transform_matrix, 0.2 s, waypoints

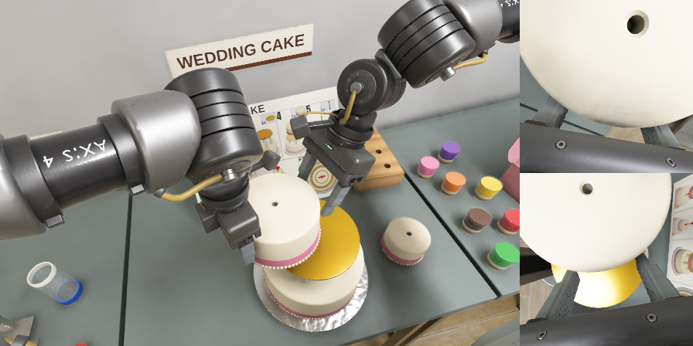R 433 -80 275, 2 40 -92, 100 -3 1, 69. L 440 77 258, 0 1 -100, -100 4 0, 71. Base. Camera 189 139 704, 60 -29 -75, -51 -86 -8
right matrix: 0.028 0.999 0.019 0.433 0.917 -0.033 0.396 -0.080 0.397 0.006 -0.918 0.275; gripper: 0.069
left matrix: -0.038 -0.999 0.001 0.440 -0.999 0.038 0.010 0.077 -0.010 -0.001 -1.000 0.258; gripper: 0.071
base: 0.000 0.000 0.000

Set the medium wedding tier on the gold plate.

right matrix: 0.036 0.999 0.019 0.414 0.915 -0.040 0.400 -0.123 0.401 0.003 -0.916 0.275
left matrix: -0.031 -1.000 -0.001 0.420 -1.000 0.031 -0.003 0.026 0.003 0.001 -1.000 0.259
